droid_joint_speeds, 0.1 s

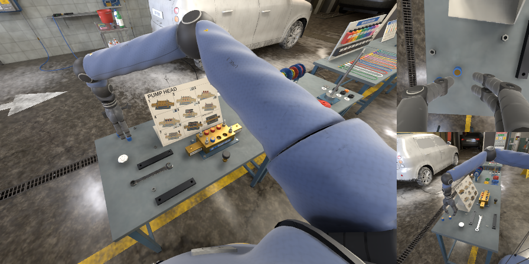R joints 100 -5 -112 73 -71 16 -28, 800 222 88, -1 0 -100, -96 -29 1, 38, tips 0 -31 177, 15 30 179, -15 29 178. Torso joints 719. Base. Head -15 46. Camera 136 -22 695, 67 -18 -73, -26 -97 0

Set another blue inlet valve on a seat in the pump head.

[-0.04, -0.15, -0.03, -0.27, -0.04, 0.07, 0.00, 0.75, 0.000, 0.000, 0.000, 0.000, 0.000, 0.000, 0.000, 0.000, 0.000, 0.000, 0.000, 0.000, 0.00, 0.00, 0.00]
